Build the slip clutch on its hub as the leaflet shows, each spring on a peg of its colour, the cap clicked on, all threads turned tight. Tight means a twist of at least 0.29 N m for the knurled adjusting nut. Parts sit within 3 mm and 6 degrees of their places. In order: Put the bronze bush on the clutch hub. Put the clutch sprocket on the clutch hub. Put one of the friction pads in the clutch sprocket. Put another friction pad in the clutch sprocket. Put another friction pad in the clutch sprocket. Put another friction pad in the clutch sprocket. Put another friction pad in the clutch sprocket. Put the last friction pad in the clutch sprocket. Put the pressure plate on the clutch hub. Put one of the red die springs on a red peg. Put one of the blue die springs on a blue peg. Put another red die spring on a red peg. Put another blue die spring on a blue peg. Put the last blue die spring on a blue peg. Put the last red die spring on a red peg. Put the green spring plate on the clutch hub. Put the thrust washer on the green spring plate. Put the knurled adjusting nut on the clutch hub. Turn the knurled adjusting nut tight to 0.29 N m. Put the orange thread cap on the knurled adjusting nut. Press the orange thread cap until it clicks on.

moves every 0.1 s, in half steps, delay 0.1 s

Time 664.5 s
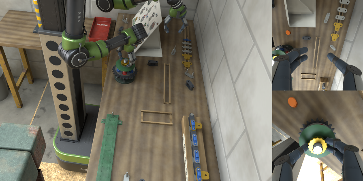C546 R500737534500600499574499432044t500468645i512529646m488530646e445676470 L564700565500600500600500495052t500535645i512466646m488466646e470678590

Rt500498500
Ri500503500m500502500
Rt500498500m500502500
Rt500498501
R498488499i500502501
R498466499
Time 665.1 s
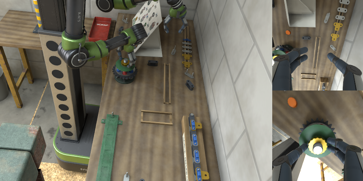C546 R500737534500600499573499432052t500464645i512534646m488534646e445676470 L564700565500600500600500495052t500535645i512466646m488466646e470678590

R501436506500504500500m500501500
R501408518500508500500
R506420545500520500500
R515466579500536500500
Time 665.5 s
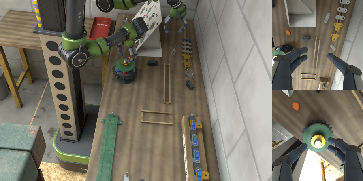C546 R501725537500600499571499429054t500464645i512535647m488534646e446676471 L564700564500600500600500495052t500535645i512466646m488466646e470678590

R522522607502550501500
R524560621502556501500
R524576624503558500500
R524584624503558500500
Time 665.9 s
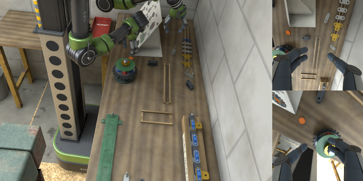C546 R505731554499600499548499412054t500464645i512535647m488534646e455677477 L564700565500600500600500495052t500535645i512466646m488466646e470678590

R522588614503556500500
R520594600503548500500
R515590574502536497500
R507580543502522497500
